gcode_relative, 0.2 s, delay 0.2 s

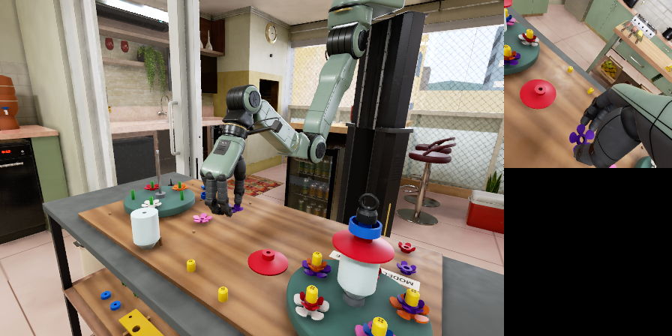R 577 268 95, -15 -11 -98, 77 61 -18, 34, tips 19 28 149, 31 81 150, 9 82 150, -13 50 70. Base. Camera 725 826 345, -33 -91 -26, -94 33 3

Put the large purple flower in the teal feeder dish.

G91 G1 X34.8 Y-31.8 Z5.2 A-0.2 B-0.1 C-7.6 S19.2
